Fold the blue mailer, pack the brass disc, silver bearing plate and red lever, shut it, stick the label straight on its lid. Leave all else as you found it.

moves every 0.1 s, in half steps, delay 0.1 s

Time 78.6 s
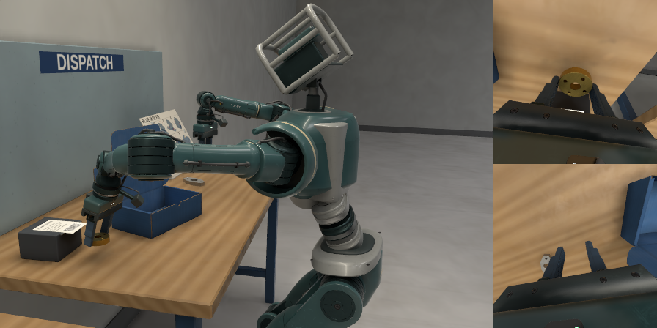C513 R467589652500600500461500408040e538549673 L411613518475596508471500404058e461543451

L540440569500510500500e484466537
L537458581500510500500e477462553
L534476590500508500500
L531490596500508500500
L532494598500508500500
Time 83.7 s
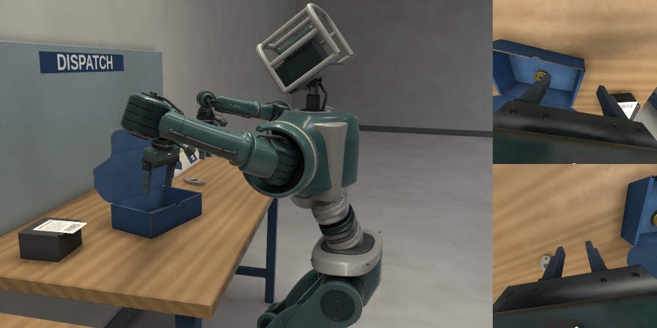C513 R467590652500600500461500408040e538549673 L442592554484598508451500413088e453528475

B500499500
B500497500
R500500500 B500494500
B501491499
B501488499
B501486499
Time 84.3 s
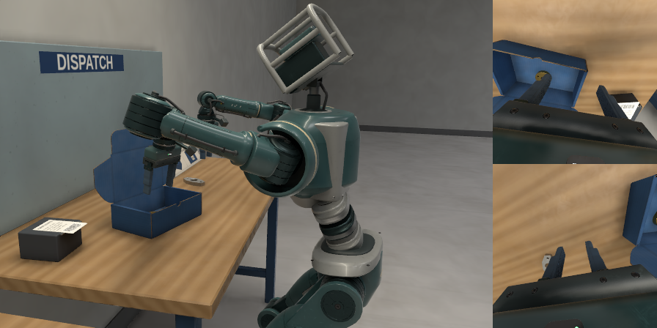C513 R468589654500600500461500408040e539549675 L442592556484598508451500413088e454528477

B500484499
B501481498
B501479498
B501477498
B501475498
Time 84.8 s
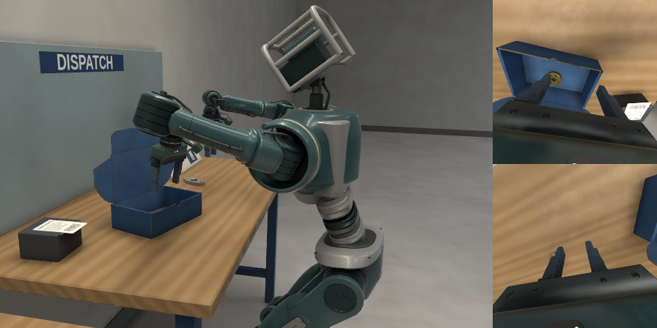C513 R472590664500600500461500408040e543549684 L446592566484598508451499413088e457528487

B501473498
B501472498
B502470498
B502468498
B502466497
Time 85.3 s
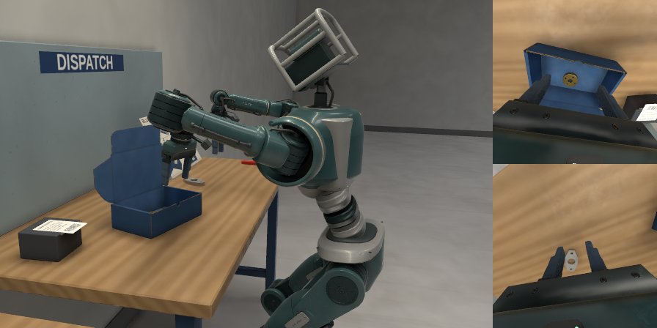C513 R478589678500600500460500408040e550549698 L451592580485598508450500413088e462528502

B501465497
B501464497
B502463497
B502462497
B502462497
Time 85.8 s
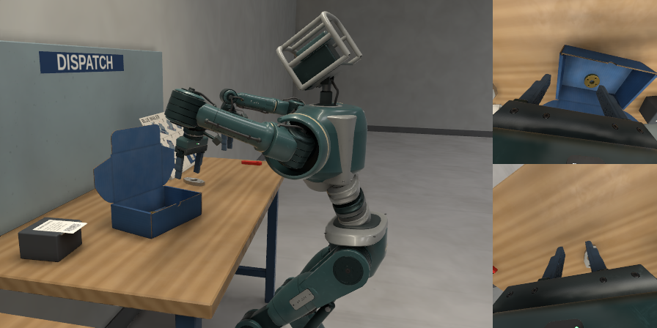C513 R487589697500600500459500409040e558549716 L459592600485598509449499414088e468528521

B502461497
B502460497
B502460497
B502461497
B502461497
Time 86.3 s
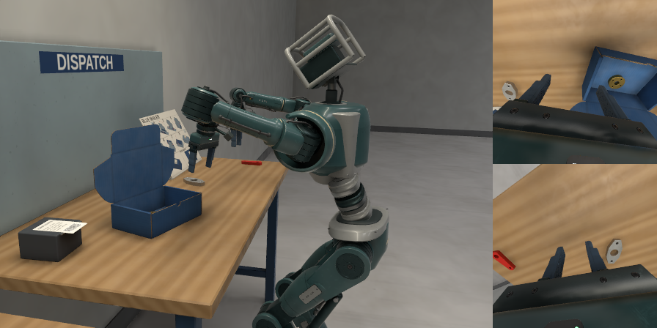C513 R497590721500600500458500409040e570549741 L468592624485598509448499415088e477528546

B501461497
B501461497
B502462497
B502462497
B502464497
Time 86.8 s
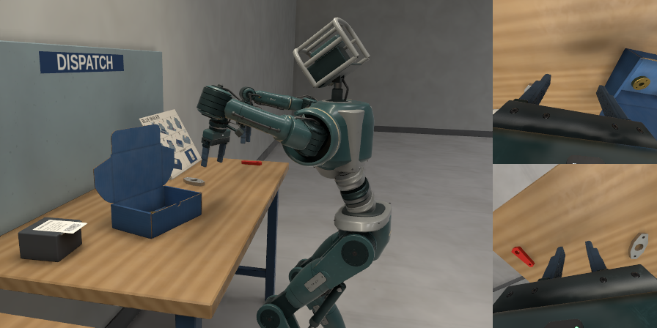C513 R506589739500600500457500410040e578549757 L475592642485598509447499415088e483528563

B502465497
B502466498
B501467498
B501469498
B501471497
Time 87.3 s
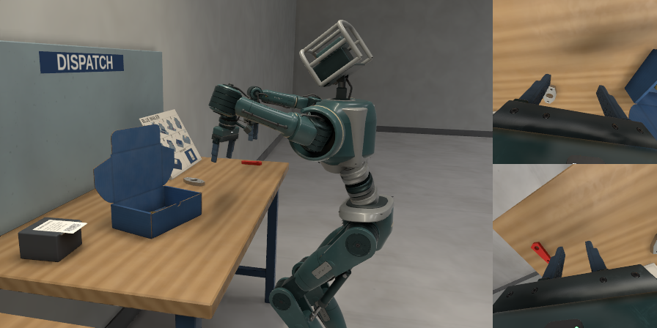C513 R515590760500600500456500410040e588549778 L484592663485598509446499416088e491528585

B501473498
B501475498
B501477498
B501478498
B501481499
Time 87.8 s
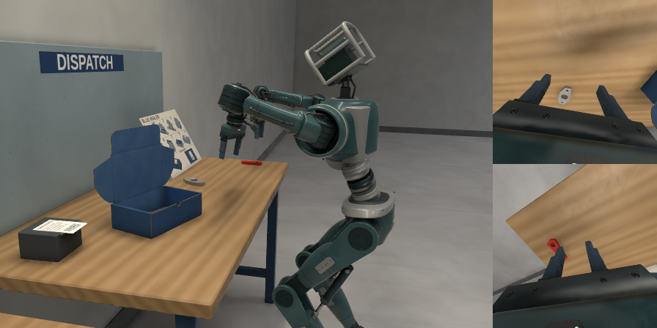C513 R521590772500600500455500411040e594549788 L489592676485598509445499416088e495528596

B501483499
B501486499
B501488499
B501490499
B500493499
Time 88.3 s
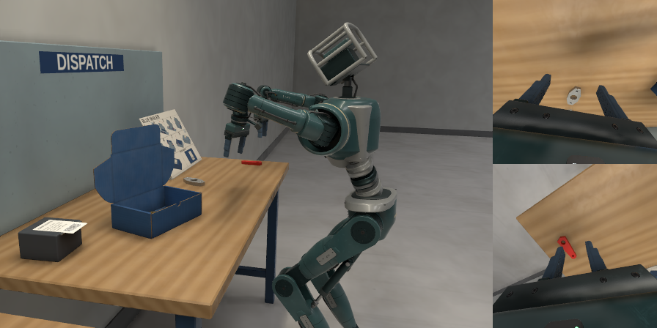C513 R526590781500600500455500411040e598549797 L493592685485598509445499416088e499528606

B500496500
hold
hold
hold
hold
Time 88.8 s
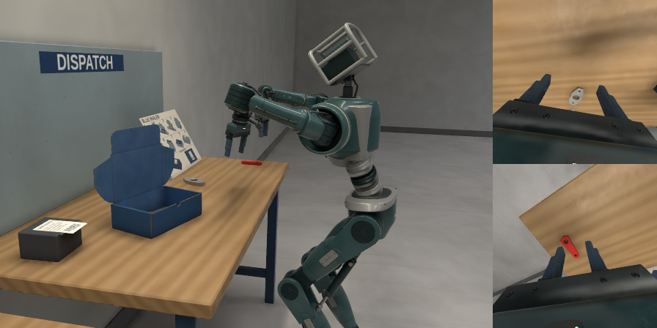C513 R526590782500600500455500411040e599549798 L494593686485598509445499417088e499528607

R492512510502494505524 L485506505
R482526523504488512500 L465514512500502500500
R470544538507482520500 L444522523502504501500
R460556549511476528500 L426528529501506503500
R457562554511472532500 L417530530501506503500
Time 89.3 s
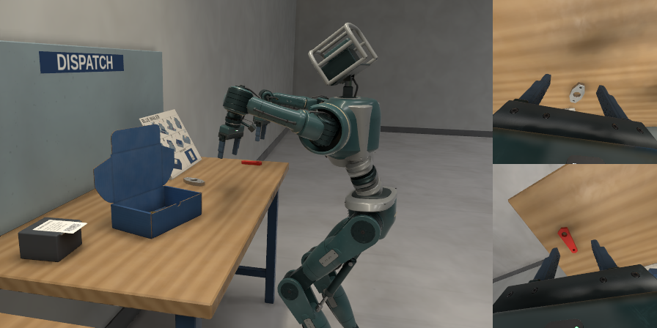C513 R520598790485599504467499406064e602554799 L482597690485598510443500418088e497532611

R459560551510474530500 L417532532502506501500
R470546540508480523500 L417532532501506503500e490524543
R478530528506486517500 L415532531501506503500e492522548
R490514515 L415530531501506503500
R497504503501498503500 L420530529501506503500
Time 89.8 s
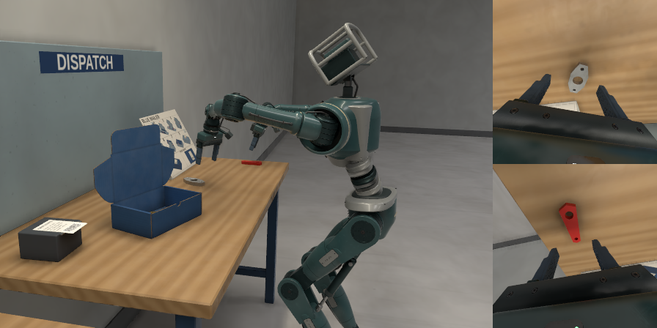C513 R513609799467594506483500401064e607560800 L459606699485598512438500421088e494540624

L437524525503504503500
L457516517
L479506509502502501500
L494502504
L498500499
